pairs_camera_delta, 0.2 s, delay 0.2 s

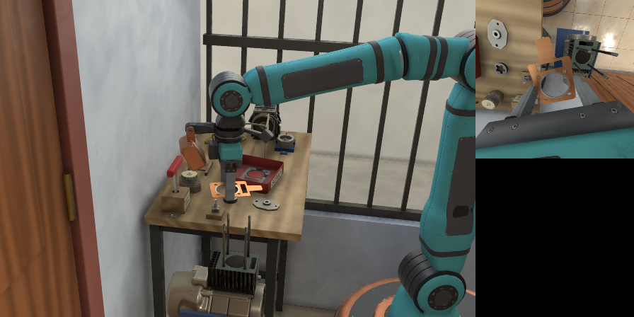R -24 65 1219, -3 90 43, 15 43 -89, 71. Base. Camera 712, 3 -91 -42

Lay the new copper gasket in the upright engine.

position x=+23 y=+53 z=-77 rotation rx=-0.8 ry=+16.4 rz=+7.6 grip=-10 | base forward=+0 left=+0 turn_left=+0.0
